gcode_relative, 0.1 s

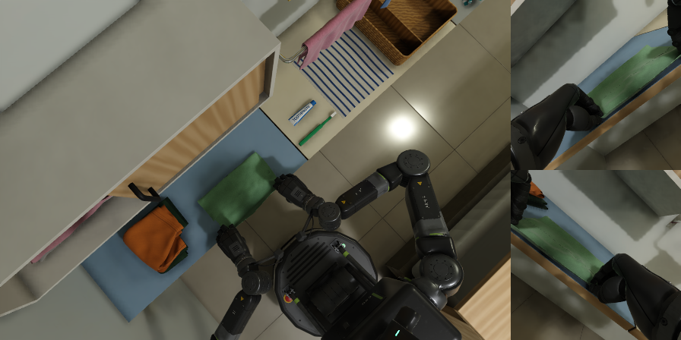R 512 -90 21, 40 6 -91, 90 14 41, 0, tips 16 44 123, 18 55 125, 3 48 125, -13 47 121, -27 49 110. L 517 126 20, 40 -5 -91, -91 12 -40, 0, tips 11 -42 125, 21 -49 125, 1 -50 126, -13 -47 122, -27 -49 109. Base. Camera 507 26 1179, 9 -8 -99, -67 -74 0

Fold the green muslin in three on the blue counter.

T1 G91 G1 X0.0 Y0.0 Z0.0 A0.1 B-0.7 C0.0 S0.0
T1 M100 (thumb) -0.5 -1.3 0.6
T2 G91 G1 X0.0 Y0.0 Z0.0 A0.0 B-0.7 C0.0 S0.0
T2 M100 (thumb) -0.1 1.4 0.8
